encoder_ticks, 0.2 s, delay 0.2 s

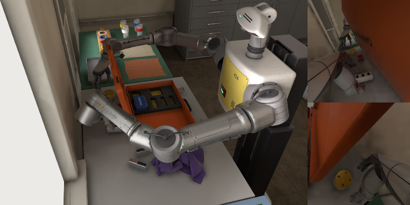R joints 43 71 -38 87 97 -59 -29, 678 -454 74, 0 1 -100, 71 71 0, 80, tips 11 3 134, 26 99 136, 6 99 135, -11 44 71. L joints 75 22 -56 64 113 -74 -31, 650 -81 105, -39 -10 -92, -4 100 -9, 25, tips 14 -22 134, 17 -79 135, 7 -47 80, -11 -43 72. Torso joints 662. Base. Camera 626 846 938, -15 -77 -62, -98 18 0
2532,2858,1620,3042,3149,1374,1721,80,11,3,134,26,99,136,6,99,135,-11,44,71,2898,2297,1416,2782,3329,1201,1690,25,14,-22,134,17,-79,135,7,-47,80,-11,-43,72,662,0,0,2048

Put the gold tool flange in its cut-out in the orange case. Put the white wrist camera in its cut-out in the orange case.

2532,2859,1620,3044,3149,1374,1721,80,11,3,134,26,99,136,6,99,135,-11,44,71,2920,2191,1428,2615,3322,1149,1587,27,14,-21,134,17,-81,135,6,-47,80,-11,-43,72,662,0,0,2048
